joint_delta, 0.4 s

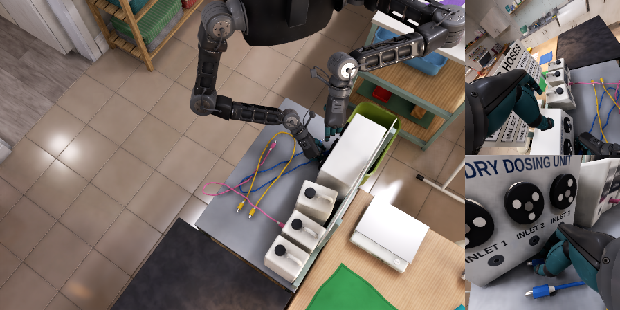R joints 18 25 -74 98 -21 -43 116, 402 74 21, 11 64 -76, 99 -16 1, 15, tips 15 26 125, 15 68 126, 6 44 74, -10 40 66. L joints 102 34 -91 122 66 -76 73, 460 1 406, 1 0 -100, -94 34 -1, 42, tips 15 -8 124, 15 -85 125, 6 -44 74, -10 -40 66. Torso joints 526. Base. Camera 984 -395 1638, -39 6 -92, 26 96 -5

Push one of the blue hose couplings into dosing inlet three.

R500490494480485505517500t499500499i499501500m500500499r500500499 L500500500500500500500499t500500500i500500500m500500500r500500500 B500500500
